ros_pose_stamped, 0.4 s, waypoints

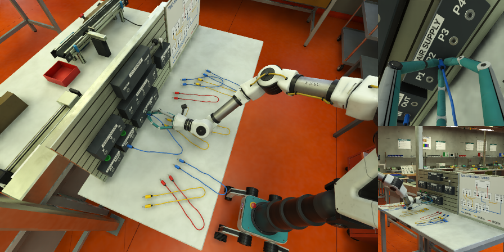R 821 -208 82, 99 -6 -14, -14 1 -99, 11, tips 0 -11 198, 11 7 199, -10 7 199. Base. Camera 480 235 899, 14 -47 -87, -95 -31 2
pose: {position: {x: 0.8206, y: -0.2080, z: 0.0815}, orientation: {x: -0.519, y: 0.549, z: -0.477, w: 0.449}}
gripper: {position: 0.0113}
thumb: {thumb_x: 0.0000, thumb_y: -0.0108, thumb_z: 0.1978}
index: {index_x: 0.0108, index_y: 0.0066, index_z: 0.1986}
middle: {middle_x: -0.0103, middle_y: 0.0075, middle_z: 0.1990}
base: {forward: 0.0000, left: 0.0000, turn_left: 0.000}

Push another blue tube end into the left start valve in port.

pose: {position: {x: 0.8203, y: -0.2084, z: 0.0815}, orientation: {x: -0.516, y: 0.552, z: -0.474, w: 0.452}}
gripper: {position: 0.0341}
thumb: {thumb_x: 0.0000, thumb_y: -0.0231, thumb_z: 0.1988}
index: {index_x: 0.0197, index_y: 0.0119, index_z: 0.1989}
middle: {middle_x: -0.0201, middle_y: 0.0118, middle_z: 0.1992}
base: {forward: 0.0000, left: -0.0007, turn_left: 0.000}
